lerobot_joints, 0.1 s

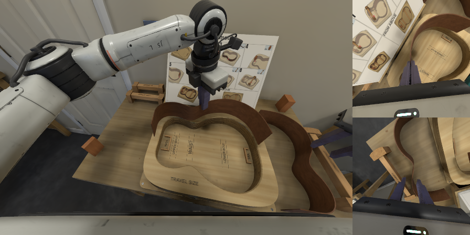R joints 130 105 -115 128 -101 103 -112, 311 -478 125, 14 -15 -98, 71 70 0, 38. L joints 92 0 -78 77 -94 92 17, 468 -103 165, 10 -17 -98, -86 -50 0, 2. Torso joints 395. Base. Head 0 50. Camera 147 0 479, 64 0 -77, 0 -100 0
{"right_j1.pos": 129.7, "right_j2.pos": 105.3, "right_j3.pos": -115.0, "right_j4.pos": 128.4, "right_j5.pos": -101.0, "right_j6.pos": 102.6, "right_j7.pos": -112.1, "right_grip.pos": 30, "left_j1.pos": 91.8, "left_j2.pos": 0.1, "left_j3.pos": -77.6, "left_j4.pos": 77.4, "left_j5.pos": -94.2, "left_j6.pos": 91.9, "left_j7.pos": 17.2, "left_grip.pos": 2, "t1.pos": 395.0, "forward.pos": 0.0, "left.pos": 0.0, "turn_left.pos": 0.0, "pan.pos": 0.1, "tilt.pos": 50.3}

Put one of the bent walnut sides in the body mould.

{"right_j1.pos": 129.7, "right_j2.pos": 105.3, "right_j3.pos": -115.0, "right_j4.pos": 128.5, "right_j5.pos": -100.9, "right_j6.pos": 102.6, "right_j7.pos": -112.0, "right_grip.pos": 30, "left_j1.pos": 90.3, "left_j2.pos": -2.9, "left_j3.pos": -78.9, "left_j4.pos": 73.1, "left_j5.pos": -95.6, "left_j6.pos": 89.1, "left_j7.pos": 11.8, "left_grip.pos": 0, "t1.pos": 395.0, "forward.pos": 0.0, "left.pos": 0.0, "turn_left.pos": 0.0, "pan.pos": 0.2, "tilt.pos": 50.3}
